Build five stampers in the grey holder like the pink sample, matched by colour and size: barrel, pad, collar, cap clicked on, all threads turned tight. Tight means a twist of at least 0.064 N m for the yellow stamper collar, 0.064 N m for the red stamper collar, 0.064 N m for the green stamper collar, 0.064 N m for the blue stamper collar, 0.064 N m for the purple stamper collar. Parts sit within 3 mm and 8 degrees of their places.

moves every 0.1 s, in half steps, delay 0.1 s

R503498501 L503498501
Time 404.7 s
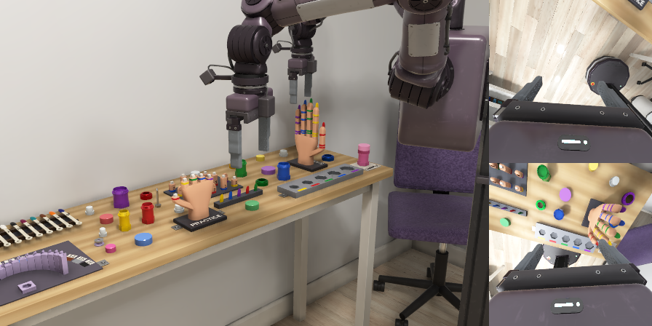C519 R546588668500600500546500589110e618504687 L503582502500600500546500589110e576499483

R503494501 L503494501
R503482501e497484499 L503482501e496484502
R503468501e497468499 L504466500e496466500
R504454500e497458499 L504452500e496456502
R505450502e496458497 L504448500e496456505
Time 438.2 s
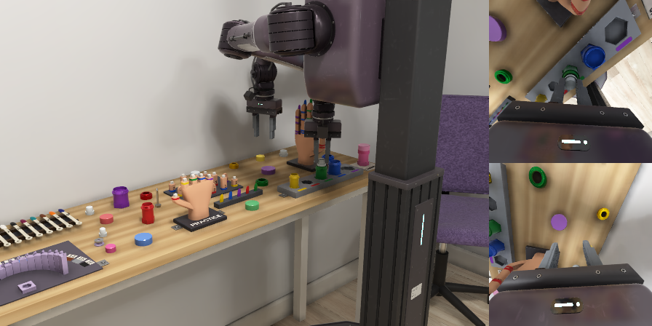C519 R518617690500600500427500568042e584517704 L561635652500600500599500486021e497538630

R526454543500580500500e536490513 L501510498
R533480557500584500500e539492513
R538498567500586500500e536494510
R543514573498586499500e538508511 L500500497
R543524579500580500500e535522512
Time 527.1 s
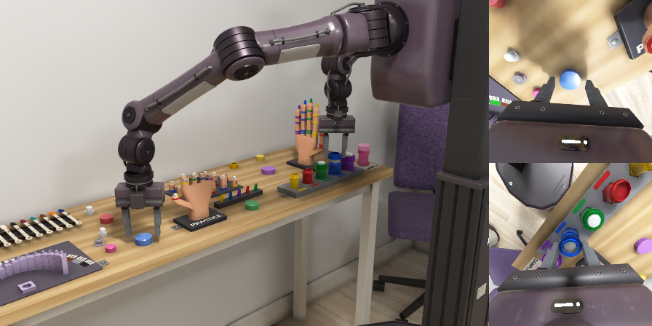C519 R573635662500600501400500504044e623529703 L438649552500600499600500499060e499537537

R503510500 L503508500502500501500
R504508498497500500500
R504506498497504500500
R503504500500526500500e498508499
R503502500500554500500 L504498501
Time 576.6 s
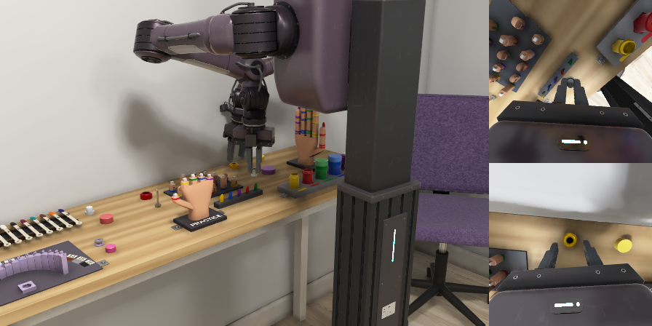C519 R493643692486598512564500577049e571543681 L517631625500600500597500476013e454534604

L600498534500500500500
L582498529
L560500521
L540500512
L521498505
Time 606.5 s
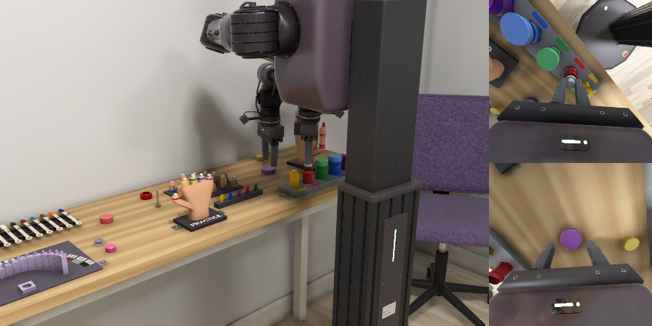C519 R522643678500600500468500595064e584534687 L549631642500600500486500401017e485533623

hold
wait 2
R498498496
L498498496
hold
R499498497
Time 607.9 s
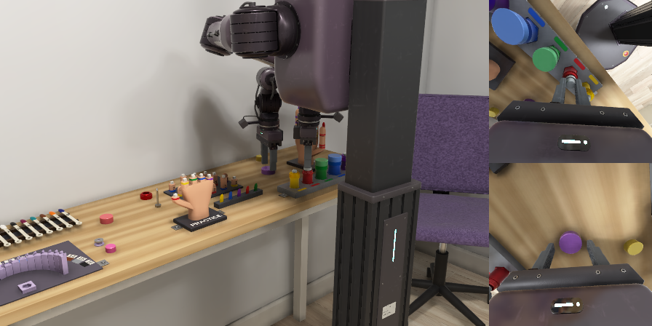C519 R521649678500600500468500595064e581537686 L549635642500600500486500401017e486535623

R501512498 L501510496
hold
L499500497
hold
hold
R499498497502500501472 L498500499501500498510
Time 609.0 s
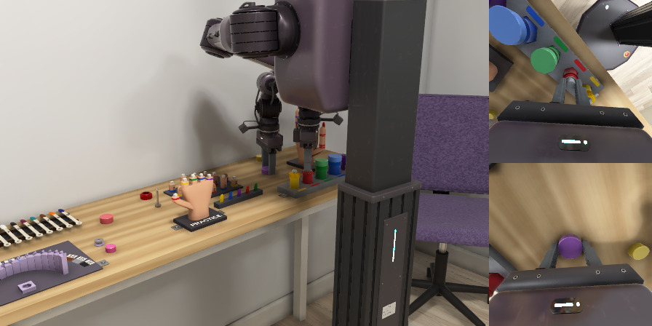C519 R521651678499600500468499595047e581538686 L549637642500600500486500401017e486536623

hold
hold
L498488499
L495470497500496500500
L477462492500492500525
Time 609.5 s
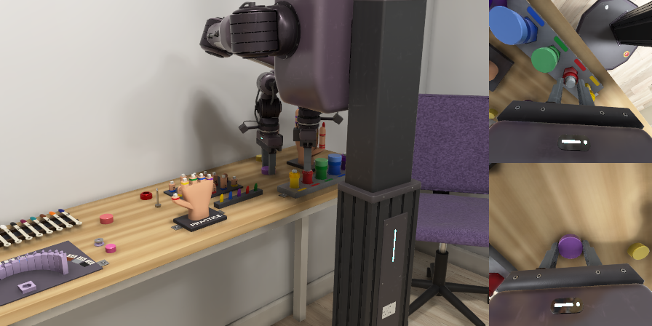C519 R521651678499600500468499595047e582538686 L548633642500600500488500401034e485534623

L446464483500486500500
R499486497 L417472476500478500500
R499464497 L395486470500472500500e404480453
R499436497 L384496468500466500500
R506412494 L384498468500462500500
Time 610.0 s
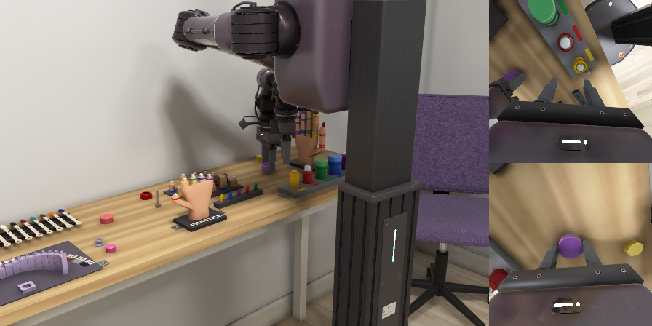C519 R521641678499600501468499595047e584534687 L522628635500600500513500401052e462529612

R517406490e525448510 L384498468500460500500
R532418481 L384498468500460500500
R552438470499500497500 L384500468500460500500e428488406
R572460461 L384500468499462502500e438486406
R589480454 L384500468499466502500
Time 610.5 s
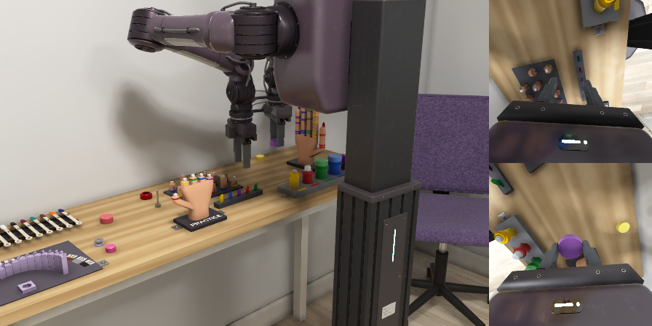C519 R534623671500600501468499595047e596523689 L489628627500600500549500413052e440527587

R604492445 L384500468500472500500
R611498442 L383500470500480500500
R610500444 L384502472501490503500e480490419
R604504456 L384510480e490490440
R595508477e594506471 L384520490500500500500e494496455
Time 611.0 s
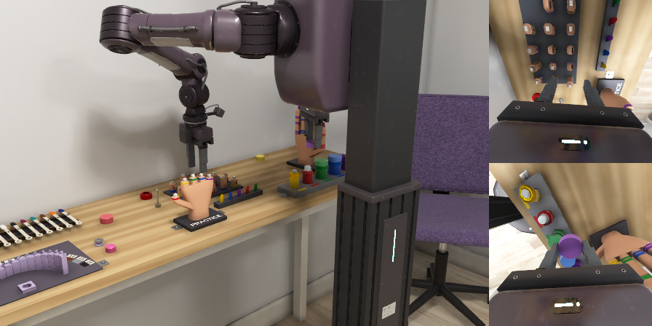C519 R561623658500600501468499595047e622525686 L460629620500600500559500420052e432524561

R588514506e599504460 L390532503
R580518532e600506452 L397544513
R569522548e590516445 L411546517
R556522560e568516452 L427538519
R544520553 L446530516
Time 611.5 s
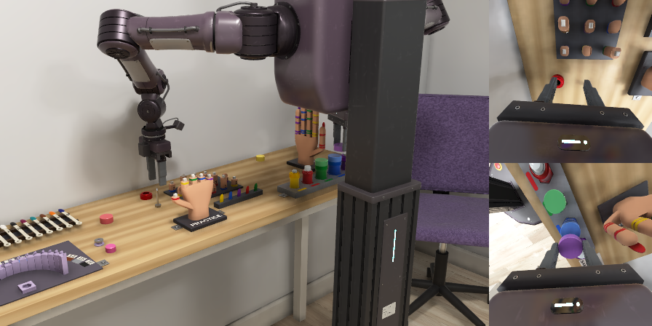C519 R582629669500600500468500595047e648528672 L432641624501600500559500419052e432528562

R529514539 L463522512
R517508521 L479512505
hold
hold
hold
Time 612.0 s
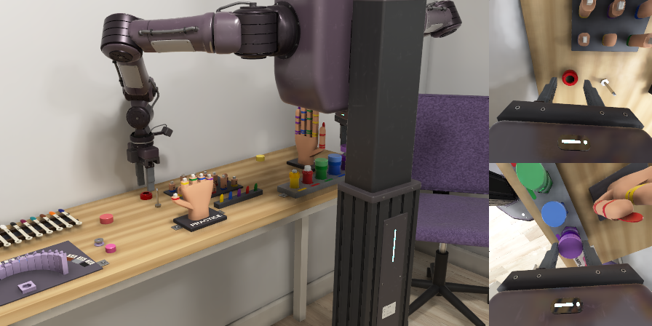C519 R585631673500600500468500595047e651528669 L428644625500600500559500419052e433530565

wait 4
R501498498 L503498499
hold
hold
hold
R503512499 L499512497
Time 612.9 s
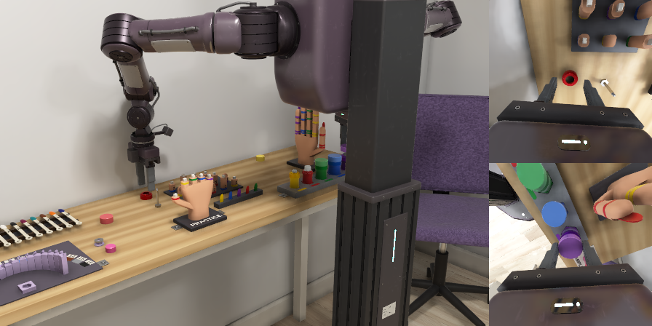C519 R585630673500600500468500595047e651528669 L428643625500600500559500420052e433530565

R504522501 L498524496
R503522499 L498530496
R501518498 L498526499
R501518498 L499518497
R501520498 L499512497
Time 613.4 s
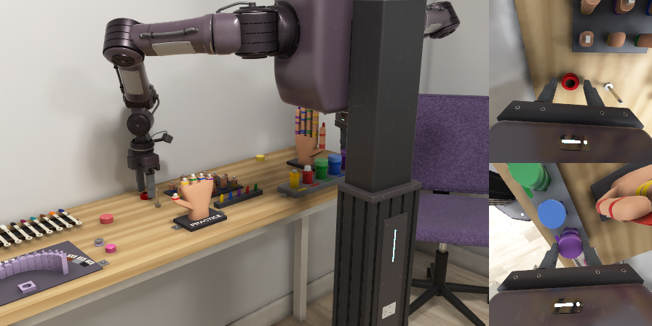C519 R586635673500600501467499595047e650529670 L427650625501600500559500420052e434533567

R501522498 L500506500501500503500
R501518498
R501510498
R501502498
R501500498499500502500
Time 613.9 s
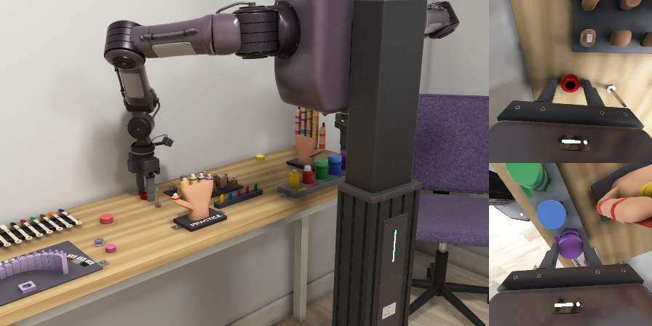C519 R586636673500600501468500595047e650529670 L427651625499600500559501419052e434534568

hold
hold
hold
R501500498500500500510 L501498498500500500478
hold
hold
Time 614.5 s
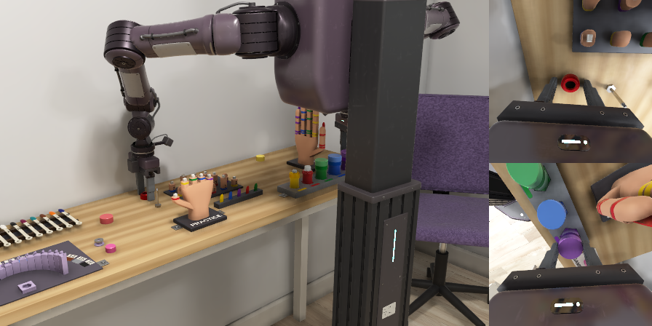C519 R586636673500600500467500595047e650529670 L427651625499600500559501420045e434534567

hold
hold
hold
R501494498 L499496497500500500494
R500478500 L499478497500498500500
R499462504 L503454499500496500500
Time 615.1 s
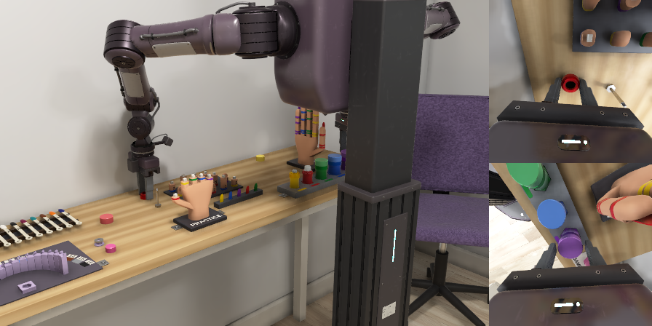C519 R586634673500600500467500595057e651529669 L427649625499600500560501420036e433533567

R501456520 L510432499500494500500
R503462543 L517420499500490500500e495462482
R503484567e492496509 L533426501498488499500
R503504586e482504517 L553440507498488499500
R503514582 L573462510498486499500
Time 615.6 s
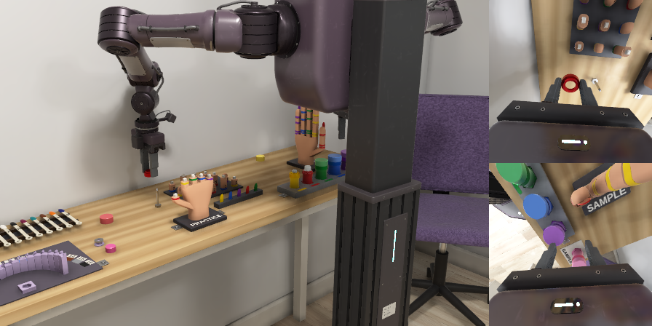C519 R586628688500600500467500595057e651528669 L435631626500600500567500426036e432525561

R502514569 L590478512500484500500
R503512550 L608492512500482500500e505502535
R502508530 L618496511501478498500e511502551
R501502513 L621498514501476498500
R501500503 L621500514500474500500
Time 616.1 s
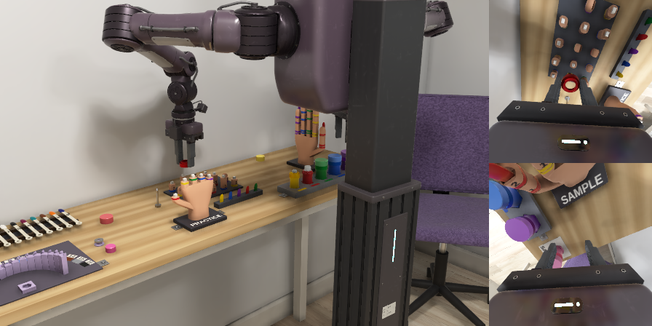C519 R586630700500600500467500595057e647528673 L467628631499600500581501442036e434525571

L621500514498474499500
L620500515499474497500
L620500515501474498500e542518584
Re495500504 L618498514500474500500
L621498514500474500500
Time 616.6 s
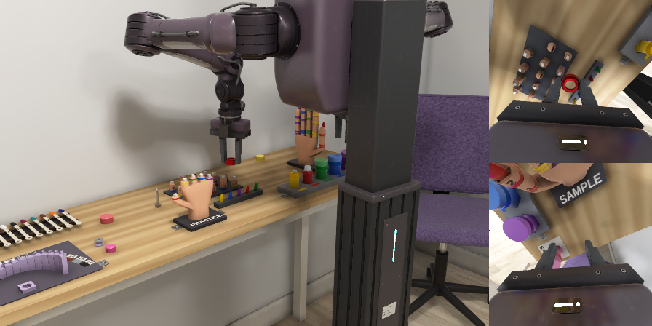C519 R586631700500600500467500595057e647529673 L501628636500600500593500463036e444530593

L621498514501474498500e570504586
L618500514501476498500e576502580
L618498514500480500500e590502577
L616500513e593494570
Re495500504 L609502513e590500556
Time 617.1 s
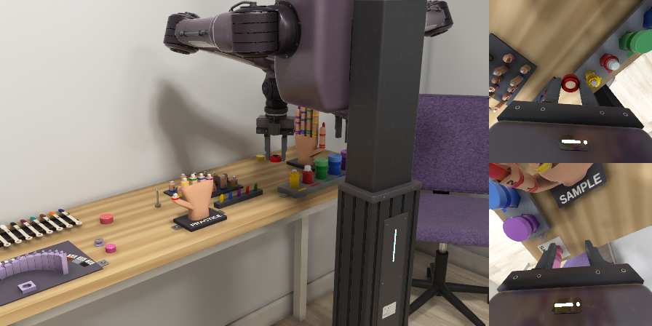C519 R586631700500600500467500595057e647528673 L531628640500600500598500479036e468531616

L594502510501496498500e581512540
L575504507501490498500
L549512502501486498500
L528514502501484498500
L513508499500490500500
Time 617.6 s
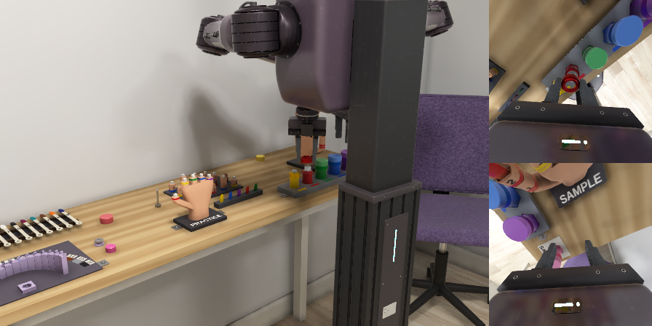C519 R586631700500600500468500595057e646528673 L549631642500600500599499489036e483535622

L503502499500496500500
hold
hold
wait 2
L498498496
L496498495
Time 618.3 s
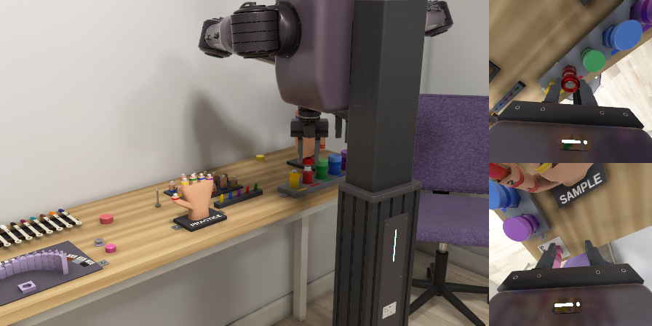C519 R586631700500600500467500595057e646528673 L549631642500600500600499490036e484536622

hold
hold
hold
L499510497
L499520497502500501500
L499522497
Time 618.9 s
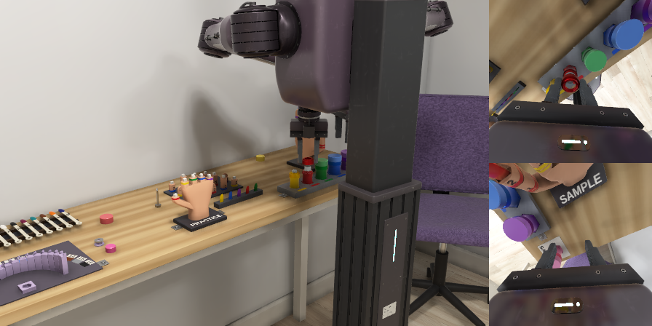C519 R586631700500600500467500595057e646528673 L549633642500600500600500490036e484537622

L498520499
L499516497
L499510497
L499508497
L499506497500504500500
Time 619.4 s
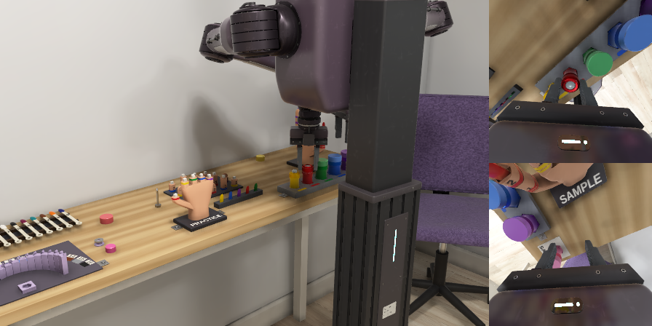C519 R586631700500600500467500595057e646528673 L549638642500600500600500490036e484539622

L499502497500528500500
L499502497500556500500e510478507
L499502497500584500500
L499502497500602500500e505488503
L499502497501610498500e500502500
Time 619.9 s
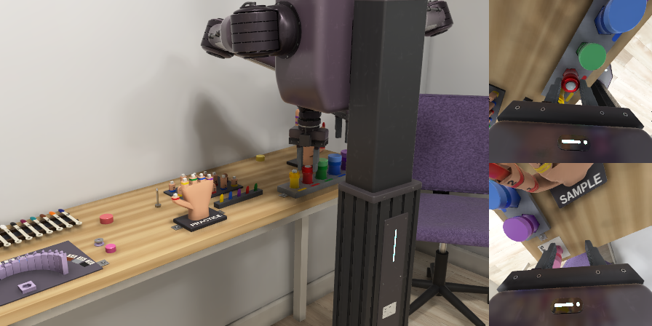C519 R586631700500600500467500595057e646528673 L549638642500600500583500444035e486535623

L499502497501612498500e500500500
L499502497500612500500e504506501
L501502496500612500500e506502502
L501502496500612500500e506500502
L501502496500612500500e504504501
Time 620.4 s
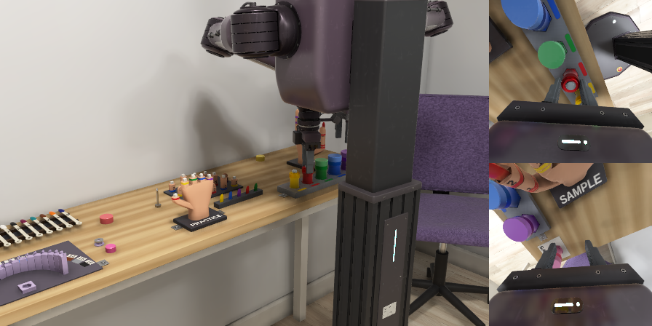C519 R586631700500600500467500595057e646528673 L549638642500600500493500400035e486535623

L501502496500612500500e500498500
L501502496500612500500e500500500
L501502496500612500500e500500500
L499502494500612500500e500500500
L499502494500614500500e498504499
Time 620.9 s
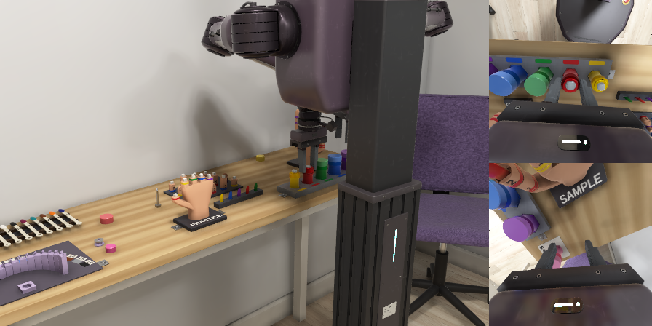C519 R586631700500600500467500595057e647528673 L549638642500600500406500467035e486535623

L499502494500612500500e506500502
L499502494500612500500e506500502
L498502496500612500500e503510499
L498502496500612500500e500502500
L498502496500612500500e506502502
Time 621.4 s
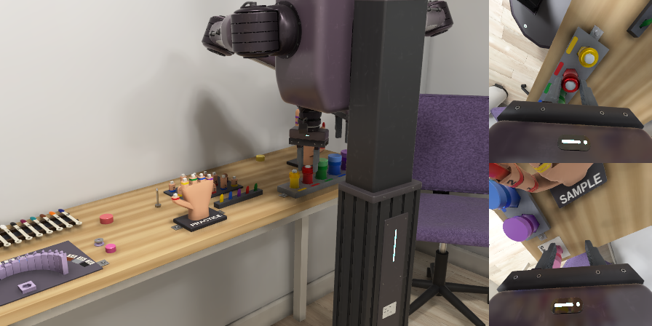C519 R586631700500600500467500595057e646528673 L549638642500600500425500566035e486535623

L498502496500612500500e504508501
L498502496500612500500e504506501
L498502496500612500500e500502500
L498502496500612500500e500502500
L497502498500612500500e508496503
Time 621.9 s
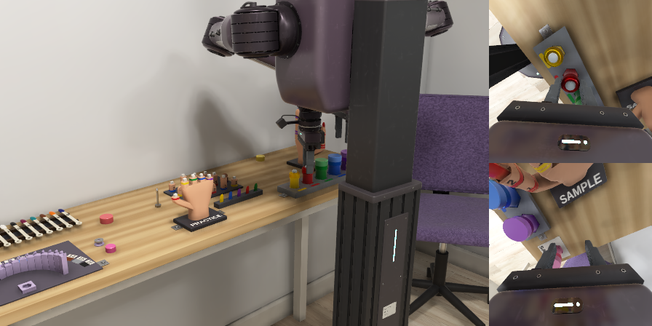C519 R586631700500600500467500595057e647528673 L549638642500600500521500598035e486535623

L497502498500608500500
L497502498500594500500
L498502499500572500500
L498502499502540501500
L498502499502514501500
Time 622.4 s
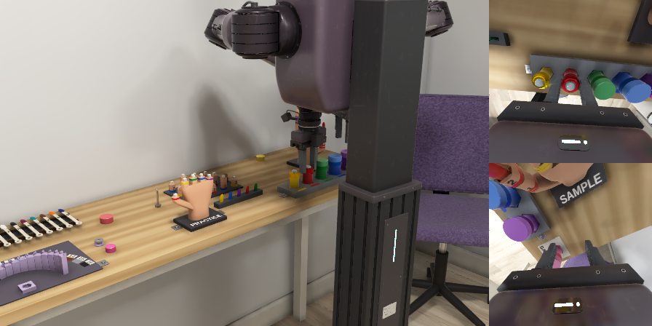C519 R586631700500600500467500595057e646528673 L549638642500600500582500558036e489529625

hold
hold
L499498497
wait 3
L499500497500502500510
L499502497500500500507
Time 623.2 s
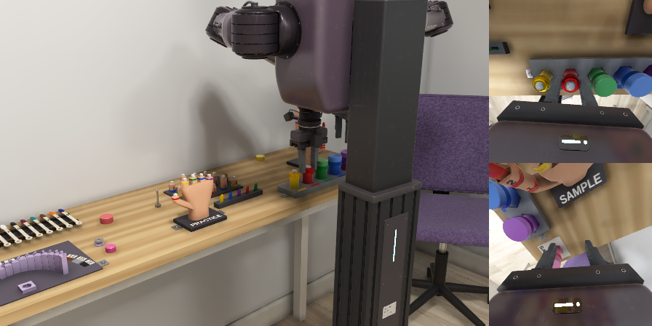C519 R586631700500600500467500595057e647528673 L549638642499600500582500557035e490529625

L498502499500480500500
L498502499500452500500
L499502497500420500500
L499498494500398500500
L499498497500388500500
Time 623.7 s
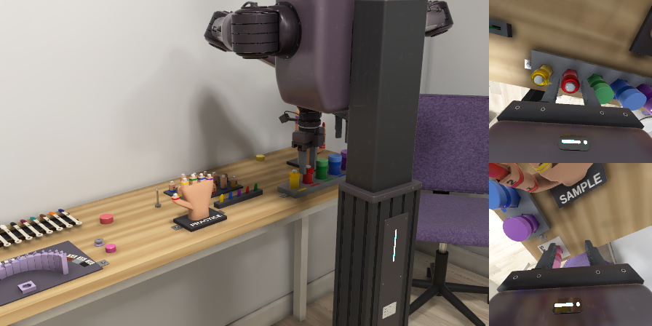C519 R586631701500600500468500595057e646528673 L549638642500600500549500587042e487535623

L498498499500386500500
L499500497500386500500
L499500497500388500500
L499498497500388500500e498516496
L499498497501386503500e503506499
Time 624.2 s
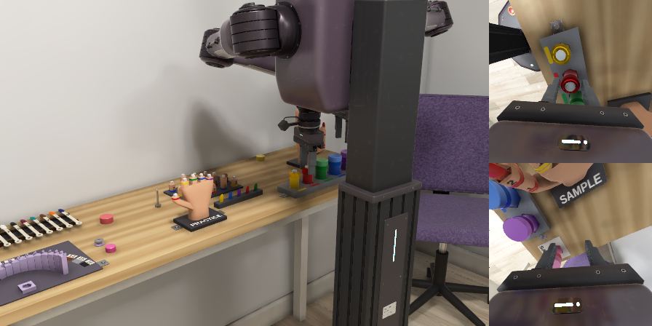C519 R586631700500600500467500595057e647528673 L549638642500600499438501578042e484544621

L499500497499386502500e504502501
L499500497500386500500e502496501
R499498497 L498498499502386501500e500500500
L499498497500388500500e500500500
L499500497500388500500e498502499
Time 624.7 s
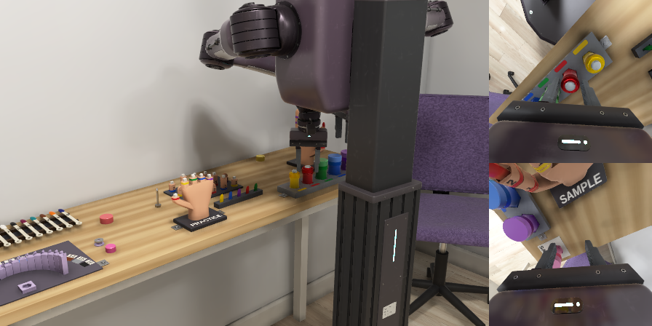C519 R586631700500600500467500595057e647528673 L549638642500600499400500492042e484544621

L499500497500386500500e500500500
L499498497500386500500e500500500
L498498499500386500500e500502500
L499498497500386500500e503498502
L499498497500390500500e504504501
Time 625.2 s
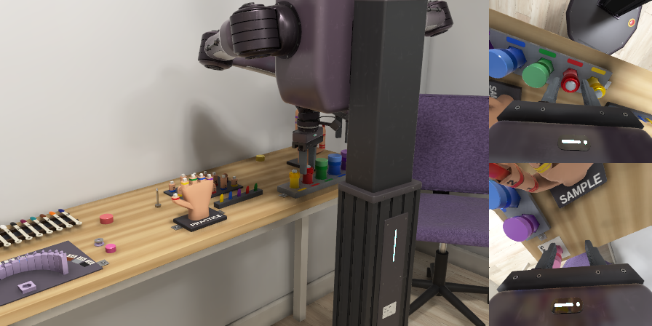C519 R586631700500600500467500595057e647528673 L549639642501600500461500408042e483544621

L499498497500402500500e506500502
L499500497500418500488e503496502
L499498497500448500500
L499500497500478500500
L499500497500516500500
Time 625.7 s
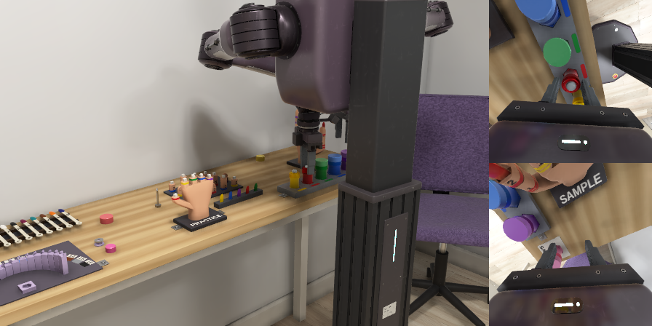C519 R586631700500600500467500595057e647528673 L549638642501600500532500405042e483544621

L499498497500548500500
L499498497500580500500
L499498497500606500500
L499498497500614500495e518460512
L501498496501616498500e512472508
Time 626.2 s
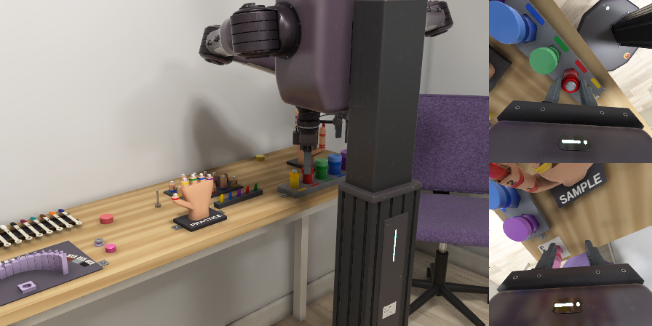C519 R586631700500600500468500595057e647528673 L549639642500600499456500410035e485537623

L501498496501616498500e505486503
L498500496500616500500e506500502
L498500496500616500500e504506501
L498498496500616500500e500502500
L498498496500616500500e506502502
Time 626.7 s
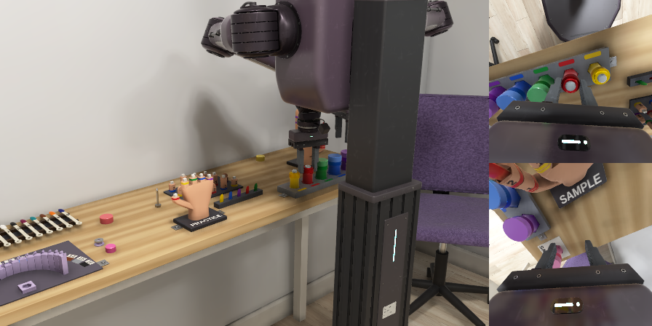C519 R586631700500600500467500595057e647528673 L549639642501600499400501500035e486536623

L498498496500616500500e506498502
L498500496500618500500e508494503
L497500498502618501500e506502502
L497498498502616501500e504508501
L497498498500616500500e506502502
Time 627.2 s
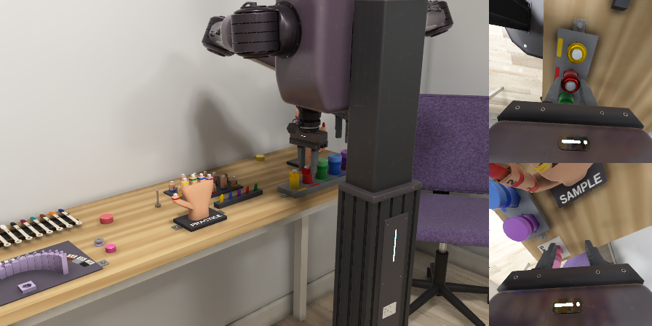C519 R587631700500600500467500595057e646528673 L549639642500600500456500590035e486535623

L498498499500616500500e506500502
L498498499500616500500e504506501
L499500497500616500500
L499500497502614501500e513474506
L499498497502602501500
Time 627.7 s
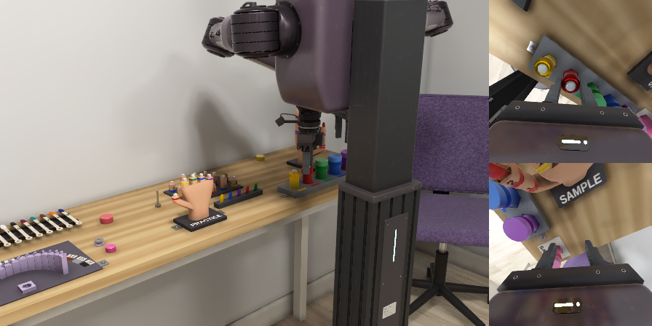C519 R586631700500600500467500595057e646528673 L549639642500600500551500586035e488533624

L498498499500582500500
L498498499500548500500
hold
hold
hold
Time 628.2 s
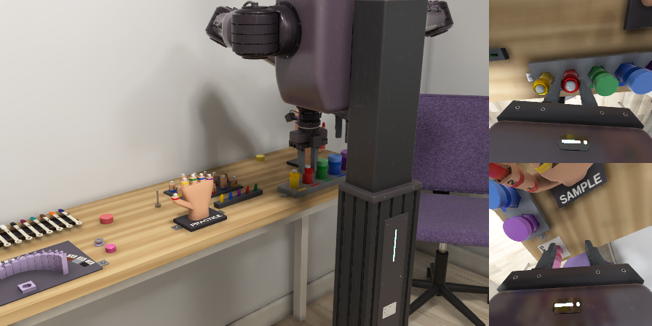C519 R586631700500600500467500595057e646528673 L549639642500600500586500550035e489529625

L498498496500502500510
L498498496500500500508
L499498497502480501500
L499498497502454501500
L499498497500426500500
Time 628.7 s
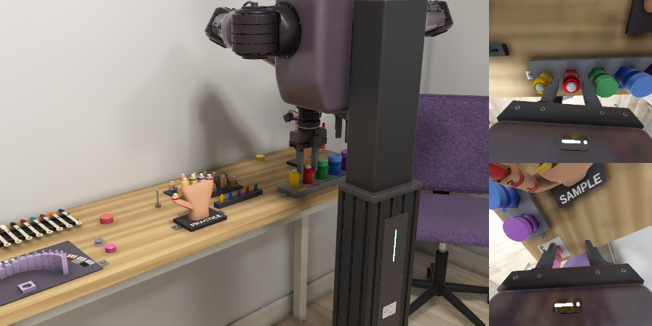C519 R586631700500600500467500595057e646528673 L549638642500600501572500569043e488530624

L499500497500406500500
L499500497500396500500
L499498497500394500500
L501498498500394500500
L499498497500394500500
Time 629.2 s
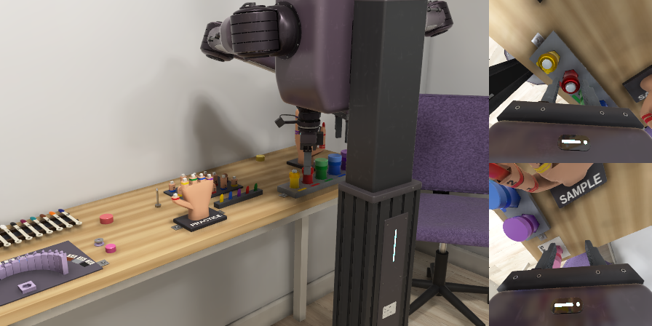C519 R586631700500600500467500595057e647528673 L549639642500600500481500598043e485540622

L501498496500396500500
L501498496500394500500e499512497
L499500497500394500500e503494502
L501498498500396500500e502498501
L499498497500394500500e500502500
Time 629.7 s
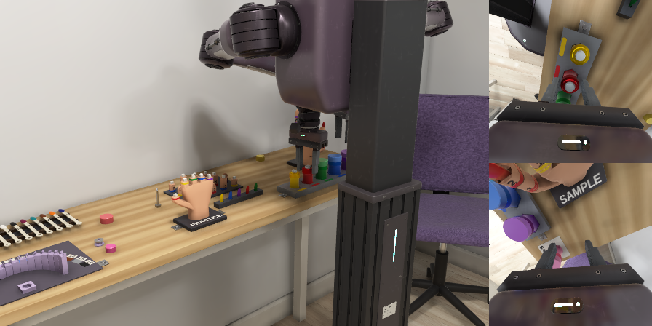C519 R586631700500600500468500595057e647528673 L549638642500600499411501546043e484543621

L498498496500394500500e498504499
L499498497500394500500e502496501
L499498497500394500500e504502501
L499498497500394500500e500500500
L499500497500396500500
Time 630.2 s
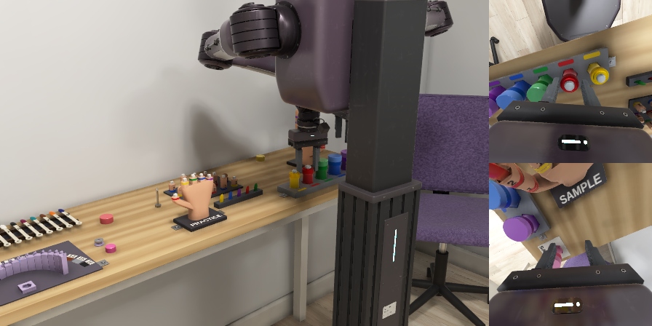C519 R586631700500600500467500595057e647528673 L549638642501600500420501440043e483544621

L499498497500408500500e502498501
L499498497500424500488e505492503
L501498498500452500500
L499500497500480500500
L498500499500512500500
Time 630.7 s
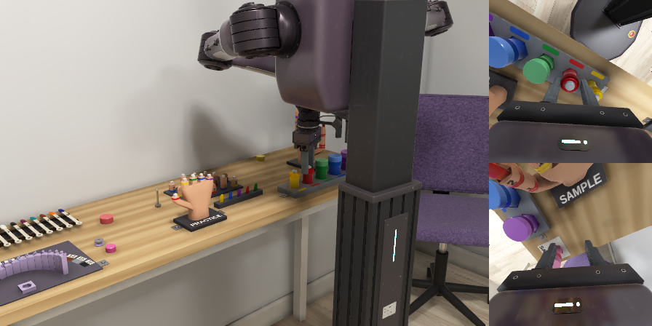C519 R586631700500600500467500595057e646528673 L549638642501600500456500410035e483544620

L499498497500540500500
L499498497502570501500
L499500497502592501495
L499500497500598500500
L498500496500598500500e517462511
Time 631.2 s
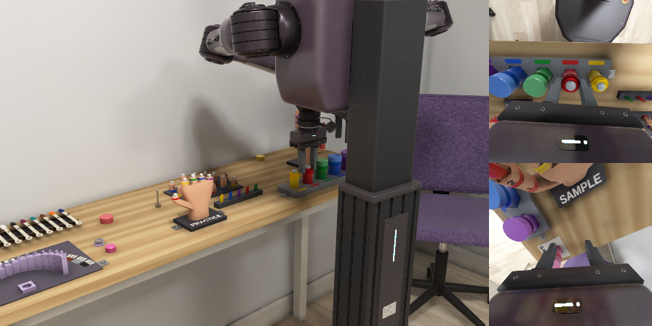C519 R586631700500600500467500595057e646528673 L549638642500600500410500457035e485538622

L498500496500600500500e510476507
L498500496500600500500e509490504
L498500496500600500500e500502500
L498500496500600500500e500500500
L498500496500600500500e506502502
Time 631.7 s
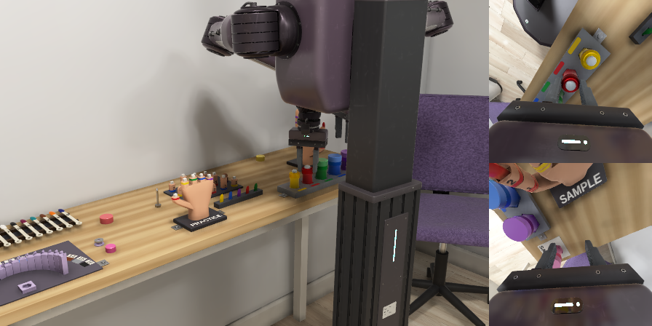C519 R586631700500600500467500595057e647528673 L549638642500600500418500557035e486535623

L498500496499598502500e504506501
L498500496499586502500e504506501
L498500496500570500500
L498500496500542500500
hold
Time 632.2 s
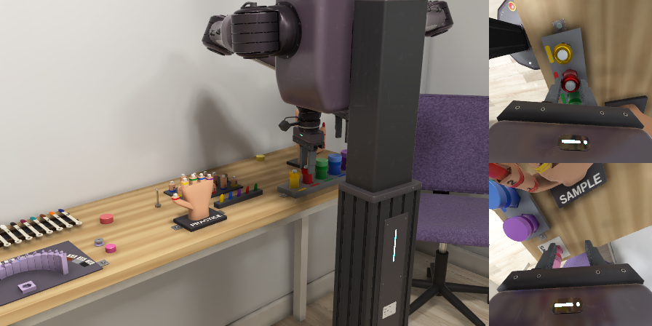C519 R586631700500600500467500595057e647528673 L549638642500600500466500594035e487534624

hold
L498500496500516500500e495518497
L498500496500536500500
L498500496497546501500e506500502
L498502496499550502500e504504501
